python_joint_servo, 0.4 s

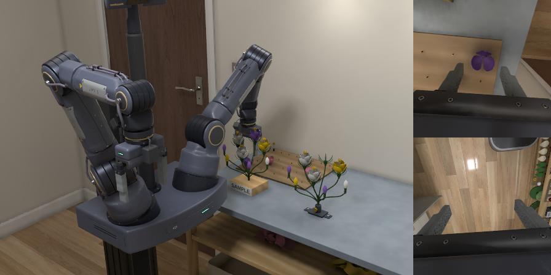R joints 23 -2 18 92 -19 89 -5, 357 -337 416, 0 0 -100, 0 100 0, 110. L joints 83 33 -36 96 40 44 -47, -75 617 80, 1 0 -100, -100 -1 -1, 63. Torso joints 575. Base. Camera 1239 -1062 973, -63 68 -36, 74 67 -4
right.servo_j([0.400, -0.042, 0.314, 1.600, -0.334, 1.553, -0.083])
right.gripper.move(0.110)
left.servo_j([1.449, 0.578, -0.635, 1.667, 0.697, 0.772, -0.828])
left.gripper.move(0.063)
torso.move(0.575)
base.move(0.000, 0.000, 0.000)

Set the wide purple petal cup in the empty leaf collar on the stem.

left.servo_j([1.458, 0.596, -0.623, 1.665, 0.712, 0.755, -0.838])
